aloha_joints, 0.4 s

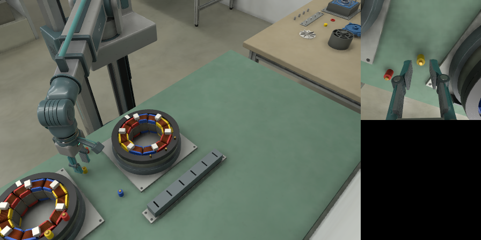R joints 42 87 62 62 0 -87 -71, 487 -387 48, 0 0 -100, 50 -87 0, 30. Torso joints 658. Base. Camera 1066 -492 767, -51 47 -73, 69 73 -1
[0.726, 1.514, 0.062, 0.062, 0.003, -1.514, -1.246, 0.31, 0.658, 0.000, 0.000, 0.000]

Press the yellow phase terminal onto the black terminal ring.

[0.725, 1.470, 0.063, 0.063, 0.003, -1.469, -1.246, 0.31, 0.658, 0.000, 0.000, 0.000]
